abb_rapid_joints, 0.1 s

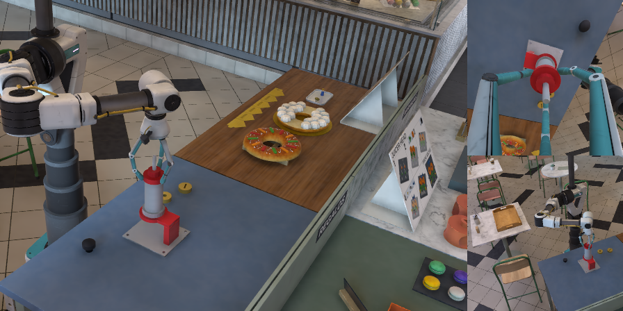R joints 108 51 -103 106 -80 88 76, 475 -183 225, 0 0 -100, -92 39 0, 60, tips 0 -35 199, 32 17 199, -31 20 199. Torso joints 372. Base. Camera 1108 -1410 1170, -26 81 -53, 93 36 9
MoveAbsJ [107.8,51.4,-102.5,105.7,-80.5,87.6,75.7], vmax, fine, tool0;
g_MoveTo 59.6;
Set_thumb [0.0,-35.2,198.6];
Set_index [32.5,17.1,199.1];
Set_middle [-31.0,19.6,199.2];
Set_torso [372.2];
Set_base [0.0,0.0,0.0];

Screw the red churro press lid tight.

MoveAbsJ [108.9,51.4,-103.9,105.9,-80.0,86.8,94.4], vmax, fine, tool0;
g_MoveTo 43.9;
Set_thumb [0.0,5.3,184.8];
Set_index [-21.0,-6.9,176.1];
Set_middle [17.8,-13.4,176.3];
Set_base [0.0,0.1,0.0];
